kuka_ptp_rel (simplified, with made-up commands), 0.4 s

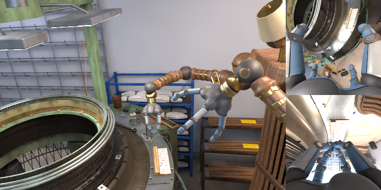R joints 61 84 -87 105 103 -72 -84, 683 -227 154, 7 46 -88, -59 73 34, 3, tips 0 -11 179, 12 0 180, 1 12 180, -12 0 180. L joints 68 92 -45 119 -75 88 -78, 602 256 510, 48 -43 -76, -70 -71 -4, 195, tips 0 110 179, 110 0 179, 0 -110 179, -110 0 179. Torso joints 542. Camera 906 1032 996, -12 -90 -41, -98 17 -7

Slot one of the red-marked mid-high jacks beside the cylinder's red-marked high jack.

R: PTP_REL {A1 4.11, A2 -0.40, A3 0.82, A4 7.00, A5 -6.07, A6 7.72, A7 14.02}
R: GRIP(0.0)
L: PTP_REL {A1 0.01, A2 0.02, A3 0.04, A4 -0.05, A5 0.04, A6 0.02, A7 -0.03}
